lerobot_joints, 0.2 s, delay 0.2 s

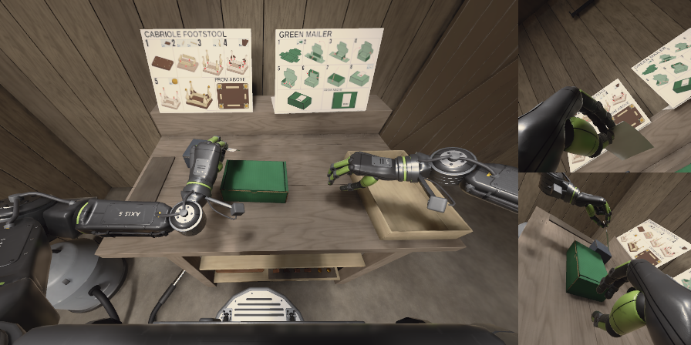R joints 110 84 -122 116 -35 35 109, 404 -230 1007, 17 39 -91, 36 83 42, 26, tips 15 26 124, 24 68 126, 6 67 125, -10 40 66, -22 39 59. L joints 65 48 -96 134 -41 -82 96, 488 106 1064, 89 -11 -45, -44 7 -89, 0, tips 15 -40 123, 24 -52 124, 7 -53 125, -10 -42 58, -21 -41 52. Torso joints 438. Base. Head 0 49. Camera 100 -1 1404, 66 0 -75, 0 -100 0
{"right_j1.pos": 109.9, "right_j2.pos": 83.7, "right_j3.pos": -122.3, "right_j4.pos": 116.1, "right_j5.pos": -35.0, "right_j6.pos": 35.5, "right_j7.pos": 109.0, "right_grip.pos": 28, "right_thumb_x.pos": 14.6, "right_thumb_y.pos": 26.2, "right_thumb_z.pos": 124.5, "right_index_x.pos": 24.2, "right_index_y.pos": 67.8, "right_index_z.pos": 125.7, "right_middle_x.pos": 5.9, "right_middle_y.pos": 67.5, "right_middle_z.pos": 124.8, "right_ring_x.pos": -10.1, "right_ring_y.pos": 40.0, "right_ring_z.pos": 66.2, "right_little_x.pos": -21.6, "right_little_y.pos": 39.3, "right_little_z.pos": 59.4, "left_j1.pos": 64.8, "left_j2.pos": 47.8, "left_j3.pos": -96.0, "left_j4.pos": 134.1, "left_j5.pos": -40.8, "left_j6.pos": -82.2, "left_j7.pos": 96.4, "left_grip.pos": 0, "left_thumb_x.pos": 15.0, "left_thumb_y.pos": -39.9, "left_thumb_z.pos": 123.2, "left_index_x.pos": 23.6, "left_index_y.pos": -51.9, "left_index_z.pos": 124.4, "left_middle_x.pos": 6.6, "left_middle_y.pos": -53.5, "left_middle_z.pos": 125.0, "left_ring_x.pos": -10.3, "left_ring_y.pos": -41.8, "left_ring_z.pos": 57.7, "left_little_x.pos": -21.4, "left_little_y.pos": -40.7, "left_little_z.pos": 52.2, "t1.pos": 437.5, "forward.pos": 0.0, "left.pos": 0.0, "turn_left.pos": 0.0, "pan.pos": -0.1, "tilt.pos": 48.7}

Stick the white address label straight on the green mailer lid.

{"right_j1.pos": 111.4, "right_j2.pos": 65.9, "right_j3.pos": -124.0, "right_j4.pos": 109.5, "right_j5.pos": -39.1, "right_j6.pos": 32.1, "right_j7.pos": 119.2, "right_grip.pos": 12, "right_thumb_x.pos": 14.7, "right_thumb_y.pos": 34.6, "right_thumb_z.pos": 124.5, "right_index_x.pos": 24.0, "right_index_y.pos": 59.5, "right_index_z.pos": 125.8, "right_middle_x.pos": 5.9, "right_middle_y.pos": 59.7, "right_middle_z.pos": 125.7, "right_ring_x.pos": -10.1, "right_ring_y.pos": 40.1, "right_ring_z.pos": 66.0, "right_little_x.pos": -21.5, "right_little_y.pos": 39.6, "right_little_z.pos": 59.1, "left_j1.pos": 59.9, "left_j2.pos": 26.5, "left_j3.pos": -96.9, "left_j4.pos": 123.8, "left_j5.pos": -46.1, "left_j6.pos": -96.5, "left_j7.pos": 89.5, "left_grip.pos": 0, "left_thumb_x.pos": 15.1, "left_thumb_y.pos": -42.8, "left_thumb_z.pos": 122.0, "left_index_x.pos": 22.8, "left_index_y.pos": -51.1, "left_index_z.pos": 123.6, "left_middle_x.pos": 6.5, "left_middle_y.pos": -52.3, "left_middle_z.pos": 124.5, "left_ring_x.pos": -10.5, "left_ring_y.pos": -42.0, "left_ring_z.pos": 57.4, "left_little_x.pos": -21.1, "left_little_y.pos": -40.7, "left_little_z.pos": 52.2, "t1.pos": 436.7, "forward.pos": 0.0, "left.pos": 0.0, "turn_left.pos": 0.0, "pan.pos": 0.0, "tilt.pos": 48.6}
